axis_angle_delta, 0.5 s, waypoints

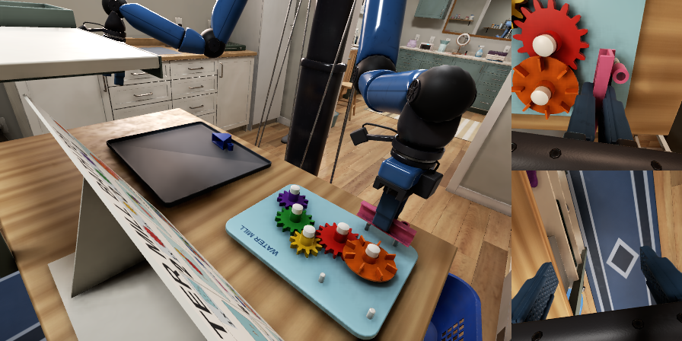R 489 -489 121, 17 -9 -98, -10 -99 7, 94. L 486 477 77, 0 0 -100, -98 18 0, 11. Camera 938 516 377, -69 -51 -51, -64 76 9

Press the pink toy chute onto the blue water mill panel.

right position: 0.0 0.0 0.0
left position: 0.0 0.0 -2.1; rotation: -0.15 -0.53 0.83 0.3; gripper: 0.0
